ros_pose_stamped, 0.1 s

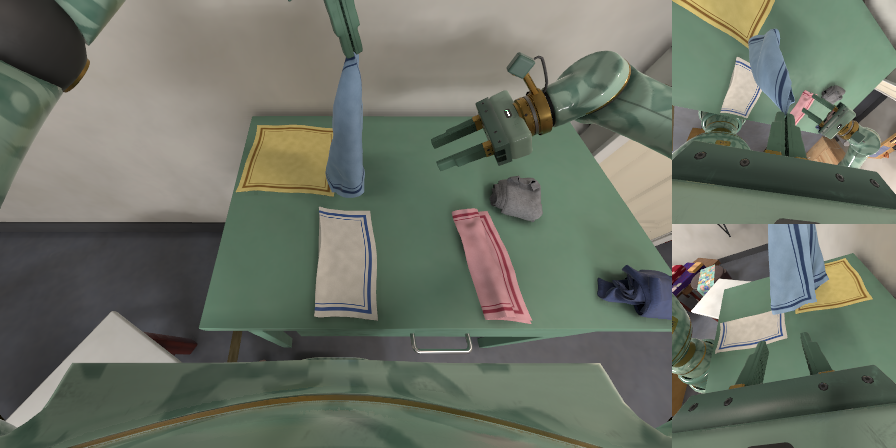R 501 -193 965, 0 82 -58, 100 -1 -1, 46. L 532 -20 1128, -9 -35 -93, 27 -91 32, 2. Base. Head 0 60. Camera 155 0 1303, 50 0 -87, 0 -100 0
right_pose: {position: {x: 0.5005, y: -0.1926, z: 0.9646}, orientation: {x: -0.633, y: -0.623, z: -0.324, w: 0.325}}
right_gripper: {position: 0.0459}
left_pose: {position: {x: 0.5319, y: -0.0198, z: 1.1280}, orientation: {x: 0.974, y: 0.127, z: -0.070, w: 0.172}}
left_gripper: {position: 0.0016}
base: {forward: 0.0000, left: 0.0000, turn_left: 0.000}
head: {pan: 0.001, tilt: 1.047}

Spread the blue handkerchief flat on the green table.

right_pose: {position: {x: 0.4911, y: -0.1827, z: 0.9680}, orientation: {x: -0.633, y: -0.623, z: -0.324, w: 0.326}}
left_pose: {position: {x: 0.5244, y: -0.0130, z: 1.1264}, orientation: {x: 0.981, y: 0.061, z: -0.047, w: 0.176}}
left_gripper: {position: 0.0000}
base: {forward: 0.0000, left: 0.0001, turn_left: 0.000}
